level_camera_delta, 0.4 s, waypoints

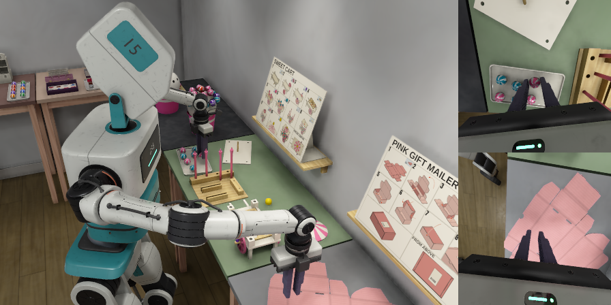R 185 946 811, 0 100 0, 93 0 36, 20. L -114 1004 1642, 0 100 0, 53 0 -85, 32. Base. Camera 1054, 0 52 85, 100 -1 0

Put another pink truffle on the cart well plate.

R500500500 L509409474500500500499 B500500500
